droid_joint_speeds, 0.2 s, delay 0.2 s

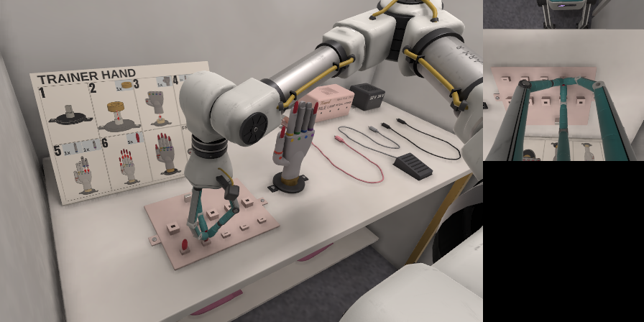R joints 112 31 -111 131 92 -72 38, 454 -28 42, 0 0 -100, 52 86 0, 0, tips 0 -5 199, 4 2 199, -7 4 199. Torso joints 256. Camera 68 182 525, 67 -48 -56, -54 -84 8

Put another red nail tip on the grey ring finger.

[0.18, 0.07, 0.14, 0.03, 0.27, -0.11, -0.09, 0.98, 0.000, 0.000, 0.000, 0.000, 0.000, 0.000, 0.000, 0.000, 0.000, -0.001]
